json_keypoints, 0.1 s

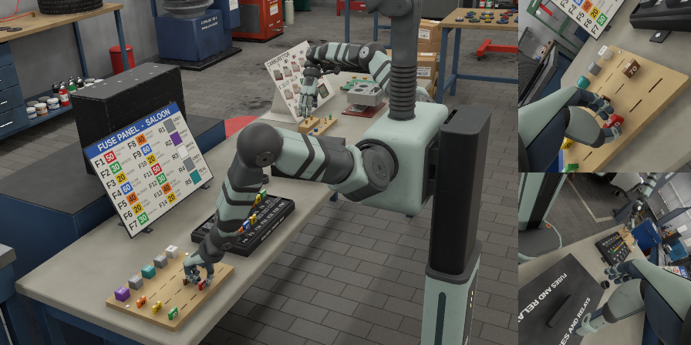R 520 -425 196, 0 0 -100, -14 99 0, 81, tips 13 -10 103, 18 89 104, 3 90 105, -11 90 102. L 436 400 21, 0 0 -100, -100 -1 0, 20, tips 13 -23 104, 20 -56 105, 6 -55 105, -8 -34 55. Base. Camera -355 1321 920, 48 -75 -44, -86 -51 -6
{"right": {"points": [520.5, -425.6, 316.1, 527.1, -475.2, 195.9, 513.2, -375.6, 196.2], "thumb": [12.5, -10.3, 103.3], "index": [17.7, 89.0, 104.3], "middle": [3.3, 89.6, 105.3], "ring": [-10.5, 89.9, 102.2]}, "left": {"points": [436.4, 400.0, 140.9, 416.1, 399.4, 21.0, 456.3, 399.9, 20.9], "thumb": [12.8, -22.7, 104.1], "index": [20.3, -55.7, 105.1], "middle": [5.8, -55.3, 104.9], "ring": [-8.4, -33.8, 55.4]}, "base": [0.0, 0.0, 0.000]}

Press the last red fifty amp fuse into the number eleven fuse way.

{"right": {"points": [519.9, -426.3, 316.1, 526.5, -475.7, 195.9, 512.6, -376.1, 196.2]}, "left": {"points": [435.5, 399.7, 141.7, 415.6, 399.2, 21.7, 455.4, 399.8, 21.7], "thumb": [12.9, -22.6, 103.7], "middle": [5.8, -55.4, 104.9], "ring": [-8.4, -34.2, 55.1]}}
